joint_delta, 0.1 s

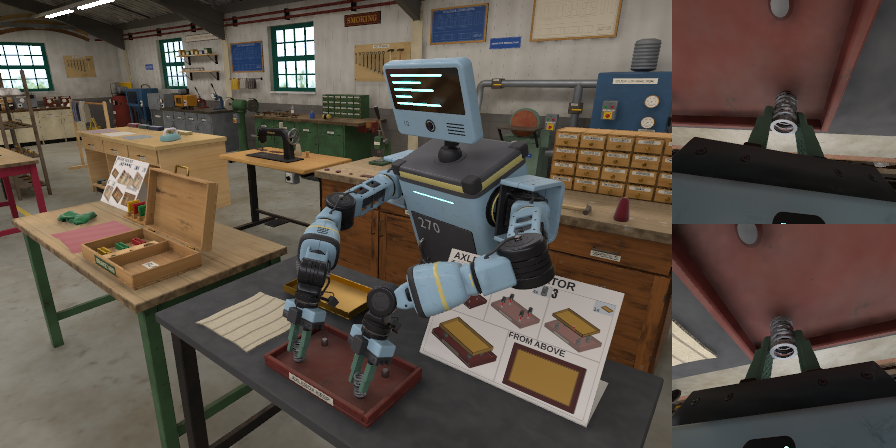R joints 105 -7 -106 41 -95 59 -141, 659 43 52, 32 9 -94, -25 97 1, 30. L joints 113 40 -113 90 -107 56 -122, 603 244 55, 35 -1 -94, 1 100 -1, 31. Torso joints 451. Base. Camera 1109 954 742, -51 -80 -32, -84 54 -2

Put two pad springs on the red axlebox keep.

R485492497480498490491470 L486496498491491490502469 T501
